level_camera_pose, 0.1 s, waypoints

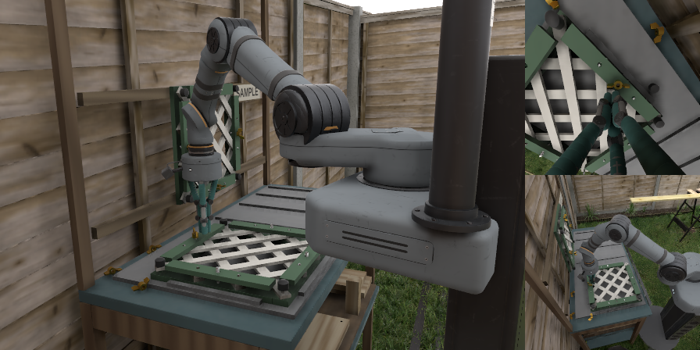R -157 394 1108, 0 100 0, -90 0 44, 2. Base. Camera 476, 0 22 98, 100 1 0
R461599527500600500410500544002 B500500500

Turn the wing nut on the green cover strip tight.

R456599521501600500403501525000
